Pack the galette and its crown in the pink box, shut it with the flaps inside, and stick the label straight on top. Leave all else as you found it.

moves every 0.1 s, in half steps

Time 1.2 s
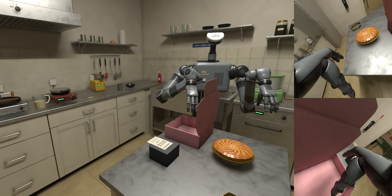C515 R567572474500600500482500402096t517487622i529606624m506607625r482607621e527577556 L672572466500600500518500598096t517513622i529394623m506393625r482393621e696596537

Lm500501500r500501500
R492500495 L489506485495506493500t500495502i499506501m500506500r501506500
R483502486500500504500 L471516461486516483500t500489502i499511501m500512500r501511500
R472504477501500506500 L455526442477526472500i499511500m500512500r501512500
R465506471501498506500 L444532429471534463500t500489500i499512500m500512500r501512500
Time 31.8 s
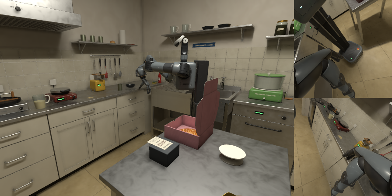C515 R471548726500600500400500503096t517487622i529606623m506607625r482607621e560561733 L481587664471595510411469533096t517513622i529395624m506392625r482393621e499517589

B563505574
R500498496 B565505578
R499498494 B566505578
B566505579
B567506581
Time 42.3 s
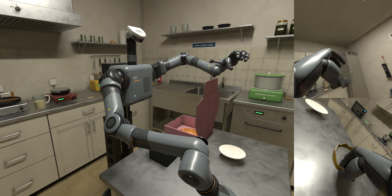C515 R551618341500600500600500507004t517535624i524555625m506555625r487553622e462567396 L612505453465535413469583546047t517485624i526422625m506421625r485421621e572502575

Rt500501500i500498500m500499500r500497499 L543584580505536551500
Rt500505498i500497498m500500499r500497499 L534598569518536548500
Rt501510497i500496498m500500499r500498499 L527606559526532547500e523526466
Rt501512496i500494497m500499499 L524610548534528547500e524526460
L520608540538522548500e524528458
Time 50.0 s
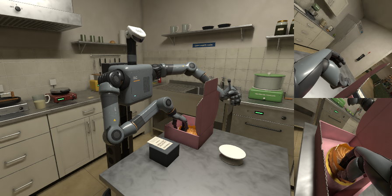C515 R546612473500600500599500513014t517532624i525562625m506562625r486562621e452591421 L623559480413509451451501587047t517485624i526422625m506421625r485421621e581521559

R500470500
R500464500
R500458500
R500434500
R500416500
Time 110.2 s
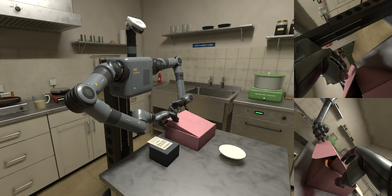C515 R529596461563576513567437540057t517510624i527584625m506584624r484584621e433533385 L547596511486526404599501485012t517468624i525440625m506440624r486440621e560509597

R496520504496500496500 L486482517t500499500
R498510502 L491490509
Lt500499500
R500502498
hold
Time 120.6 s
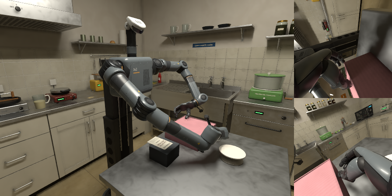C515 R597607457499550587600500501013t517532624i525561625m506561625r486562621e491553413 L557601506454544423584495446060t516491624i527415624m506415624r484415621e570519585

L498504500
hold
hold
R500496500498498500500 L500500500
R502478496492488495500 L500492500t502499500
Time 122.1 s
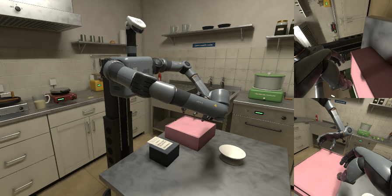C515 R573579448473591532561490579026t516526624i525568625m506568625r486568621e491523398 L571591501445546430580507441060t517491623i527415624m506415624r484415621e575519577

R406478491467448483500t500499500i500501500m500501500r500501500 L537504487507504507500
R400484491467448483500t500494500i501506500m500506500r499506500 L529508491506504505500
R397490488469448485500m500505500 L519506494504502502500
R395496488471446485500 L508504497
R392502490471444485500 L502500500
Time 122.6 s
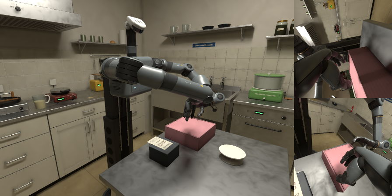C515 R546577444484598491515511598039t516519624i526575625m506575625r485574621e479508389 L577593500442546433579512440060t517491623i527415624m506415624r484415621e578524569

R392508490473444487500 L498500502500500500500
R393514488475444488500 L500500500
R393520488477442488500
R397524486477442488500
R403530485477444486500
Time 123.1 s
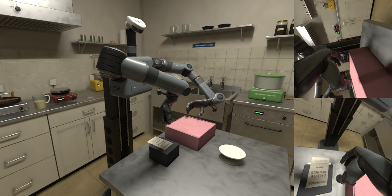C515 R518582439510593466467535588039t516519624i526575625m506575625r485575621e464500384 L577593500442546433579513440060t517491623i527415624m506415624r484415621e578524569

R407536485479444484500
R413540486479444484500
R421542487479446484500
R443536489483458486500
R463528492489470491500
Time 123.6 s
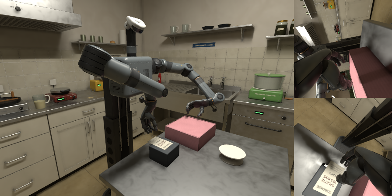C515 R499592436541583462440556557039t516519624i526575625m506575625r485575621e450499382 L577592500442546433579512440060t517491623i527415624m506415624r484415621e578524569

R482516496494484497500
R496504500498494500500 L500500502
hold
L500500500
R498500500
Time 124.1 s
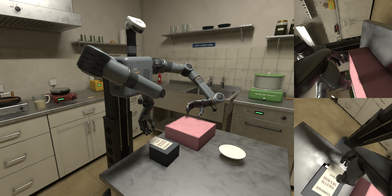C515 R498593435544582463438558553039t516519624i526575625m506575625r485575621e449500382 L577593500442546433579513440060t517491623i527415624m506415624r484415621e577524569

hold
R500504500
R502520498
R503536494500502500500
R505542494
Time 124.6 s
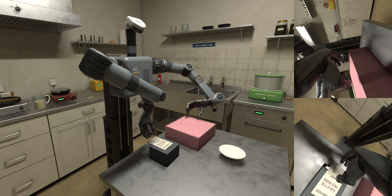C515 R498598435544582462438557553039t516519624i526575625m506575625r485575621e451502382 L577593500442546433579512440060t517491623i527415624m506415624r484415621e578524569

R507540493
R509526489e512508501
R515508487
R520500484
R515500485t500505500i500496500m500497500r500497500
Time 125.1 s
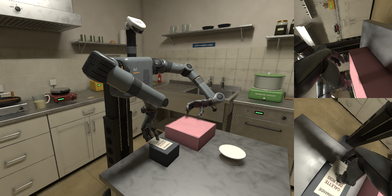C515 R502603431544582462438557553039t516519624i526575625m506575625r485575621e453504382 L577592500442546433579512440060t517491623i527415624m506415624r484415621e578524570

Rt500507500i499494500m500495500r500495500
R500500500t500507500i499494500m500495500r500495500
R498498504t500506500i499494500m500495500r500495500
R495496506t500505500i499494500m500495500r500495500
Rt500504500i499494500m500495500r500495500
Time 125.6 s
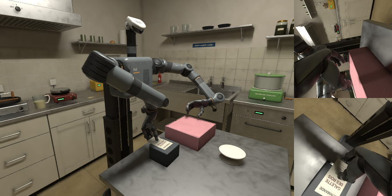C515 R502603431544582463438557553020t516529624i525565625m506567625r486566621e453504382 L577592500442546433579513440060t517491623i527415624m506415624r484415621e578524570

R496498504t500505500i499494500m500495500r500495500
R496498504t500505500i499494500m500495500r500495500
R496498502t500505500i499493500m500495500r500495500
R496498502t500505500i499493500m500495500r500495500
R496498504t500505500i499493500m500495500r500495500
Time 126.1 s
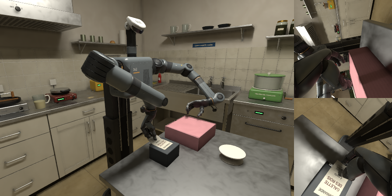C515 R501602432544582463438558553005t516535624i524555626m506559625r486559621e453504382 L577592500442546433579513440060t517491623i527415624m506415624r484415621e578524570

R496498504t500502500m500494500r500495500
R496498504t500501499i500497499m500494500r500495500
R495498506t501506499i500495499m500500499r501494500
R495494506t501512497i500495498m500500499r501493500
R496480504t502518495i500495498m500499499
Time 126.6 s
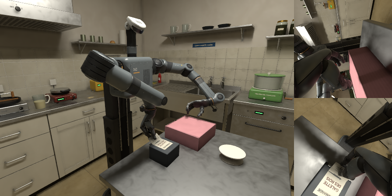C515 R500601433544582463438558553000t516536624i524550625m506554624r487549621e452504382 L577593500442546433579513440060t517491623i527415624m506415624r484415621e578524570

R498466504t502519494i499493498m500498499
R498460502t502516495i499492497
R500458500t502512496i499489496m500496498
R502446498i499491497
R502432496i499493497
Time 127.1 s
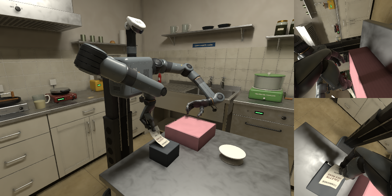C515 R500588433544582463438557553000t516539624i524549625m506555624r487548621e447498383 L577593500442546433579513440060t517491623i527415624m506415624r484415621e577524570

R504426496e469460509
R502432498
R502458498
hold
hold
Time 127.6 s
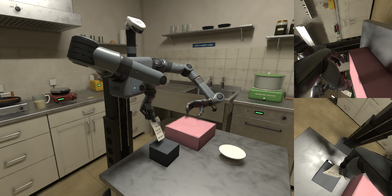C515 R501576432544582463438557553000t516539624i524549624m506554624r487548621e441491384 L577592500442546433579512440060t517491623i527415624m506415624r484415621e578524569

hold
hold
hold
R530490519502510500500 L500502500
R567480540502520498500 L500504500
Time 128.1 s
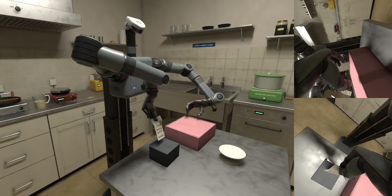C515 R505575435542582461441557557000t516539624i524549624m506554624r487548621e445492384 L576593500442546433579512440060t517491623i527415624m506415624r484415621e578524569

R597476559502526498500 L502510502498502502500
R610476571504528498500e638494529 L504514504496502504500
R611478579506530497500t503514495i500495498m500495497e631496542 L503514506496502504500
R605480582507532495500e618502551 L500514504496502504500
R601482584507530493500e605502558 L496514502496502504500
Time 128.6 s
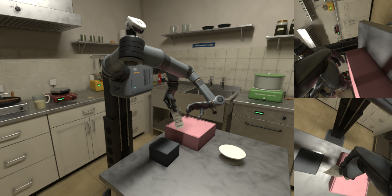C515 R534569455531583453461556573000t516539624i524549624m506554623r487548621e481491393 L577596501439542433577513438060t517491623i527415624m506415624r484415621e578527568

R603486584509524491500e593502563 L496514502496502504500
R606496574511502491500e575518555 L500514502496504504500
R605506562511482489500 L500516502496504504500
R582516546509478491500 L500514502498502504500
R555520531505482492500 L498512502498502504500
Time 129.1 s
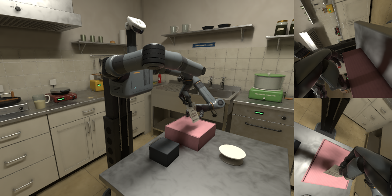C515 R560570472538584462461552576000t516539624i524549624m506554623r487548621e501496408 L577599501436537433575513435059t514491623i527415624m506415624r484415621e578531565

R527514515502490496500
R510506503 L496508500t503501501
R502502498500498498500 Lt504501501
Li500499501
Lt505501501
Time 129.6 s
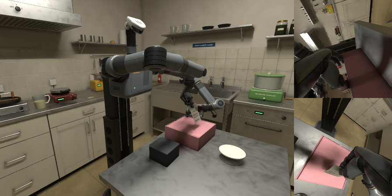C515 R562571474540584463460552575000t516539624i524549624m506554623r487548621e504498410 L577599501435536433575513435059t514491624i527416625m506415624r484415621e578532565

hold
Lt506501500
R502500498 Lt507501500i500498500
R502508496
R505524494500498502500 Lt507501500
R507536495 Lt508501500
R507538495498498502500 Li500498499
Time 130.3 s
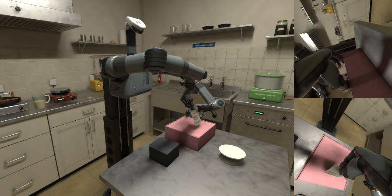C515 R563576473540584463458552575000t516539624i524549624m506554623r487548621e504501410 L577599501435536433575512435060t515491623i527415625m506415624r484415621e578532565

R502534498501498506500
R496530504511500513500 Lt509502501
R491530507517500516500t504515495i500496499m500495498
R489530509516500518500 Lt510501501
R491528509518500518500
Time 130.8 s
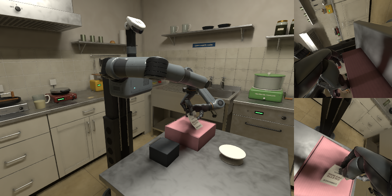C515 R561585475530591472453540579000t516539624i524550625m506554624r487548621e505510410 L577599501436536432575512435060t515491624i527414624m506415624r484415621e578531565

R493524507518500518500
R495522506518500520500 Lt510502500
R496522504520500520500 Lt511502500
R498520502522500522500 Li500500501
R500520498524500524500
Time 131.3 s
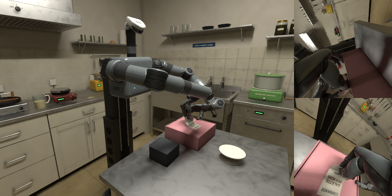C515 R559591477512599491447514584000t516539624i524550625m506554624r487548621e505522411 L577599501436536432575511435061t515492623i527414624m506415624r484415621e578531565

R502520496526500527500
R504520496525500528500 Lt511501500i500501500
R506518499520500522500t501507498i500497499m500497499 Lt512501500
R506514503t499500500i500501500m500499500 Li500501500
R506508505t500499500m500501500r500501500 Li500501500
